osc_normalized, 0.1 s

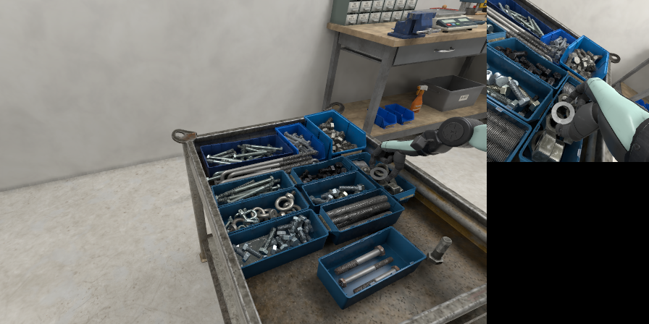R 882 27 73, 7 19 -98, 99 11 9, 31, tips 15 14 124, 15 75 126, 7 44 66, -10 41 59, -22 41 53. Camera 404 643 589, 77 -26 -59, -33 -94 -1

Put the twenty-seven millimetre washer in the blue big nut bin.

[0.000, 0.002, 0.013, 0.016, -0.004, 0.000, 0.26, -0.001, -0.016, 0.001, -0.001, 0.014, 0.001, 0.000, 0.000, 0.000, 0.000, 0.000, 0.000, 0.000, 0.000, 0.000]
